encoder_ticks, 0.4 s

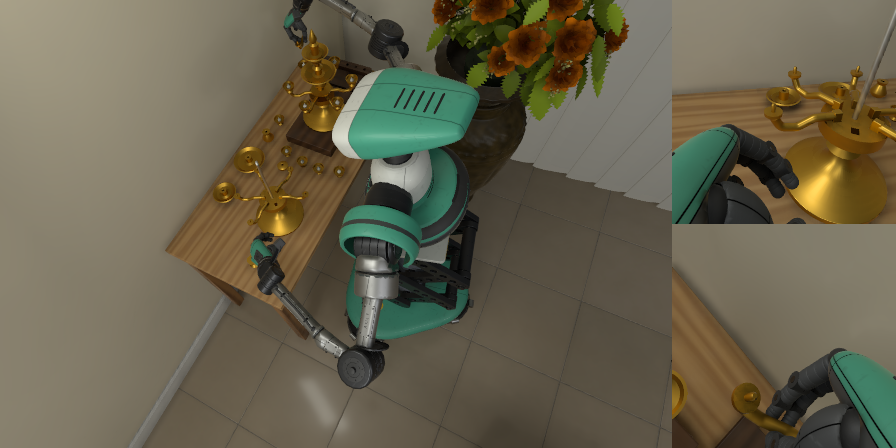R joints 90 67 -59 52 78 -83 -21, 543 -601 957, -27 -7 -96, 96 3 -27, 5, tips 15 37 124, 24 57 126, 7 57 125, -10 42 56, -22 42 51. L joints -9 61 1 127 85 -41 20, 412 164 836, -12 -67 -73, -97 22 -4, 24, tips 14 -27 124, 24 -66 125, 7 -66 125, -10 -40 66, -22 -40 60. Torso joints 200. Base. Camera -24 602 2022, 20 -41 -89, -96 -27 -9
3068,2811,1374,2644,2933,1107,1812,5,15,37,124,24,57,126,7,57,125,-10,42,56,-22,42,51,1945,2748,2062,3494,3018,1581,2272,24,14,-27,124,24,-66,125,7,-66,125,-10,-40,66,-22,-40,60,200,0,0,2048

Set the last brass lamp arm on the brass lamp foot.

3113,2805,1421,2767,2973,998,1858,0,17,56,117,22,47,122,6,48,121,-11,41,57,-22,42,51,1944,2747,2063,3494,3018,1582,2272,24,14,-27,124,24,-67,125,7,-66,125,-10,-40,66,-22,-40,60,200,0,0,2048
